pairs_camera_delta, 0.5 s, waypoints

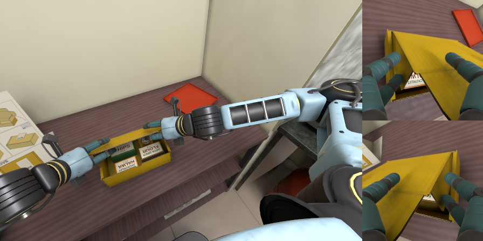R -85 37 526, -67 16 73, 73 -5 68, 60, tips 19 -39 131, 19 38 131, -19 36 132, -19 -38 131. L -254 98 471, 13 -13 98, 85 -50 -18, 60, tips 19 39 131, 19 -38 131, -19 -38 131, -19 38 131. Base. Camera 575, 0 -67 -74

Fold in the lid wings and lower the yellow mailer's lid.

R: position x=+1 y=+4 z=+1 rotation rx=+1.6 ry=-0.6 rz=+0.5 grip=+12 thumb thumb_x=+0 thumb_y=-5 thumb_z=+0 index index_x=+0 index_y=+7 index_z=+0 middle middle_x=+0 middle_y=+8 middle_z=+0 ring ring_x=+0 ring_y=-6 ring_z=+0 | L: position x=+2 y=+4 z=+1 rotation rx=+1.5 ry=-0.4 rz=+0.4 grip=+12 thumb thumb_x=+0 thumb_y=+5 thumb_z=+0 index index_x=+0 index_y=-7 index_z=+0 middle middle_x=+0 middle_y=-7 middle_z=+0 ring ring_x=+0 ring_y=+6 ring_z=-1 | base forward=+0 left=+0 turn_left=+0.0
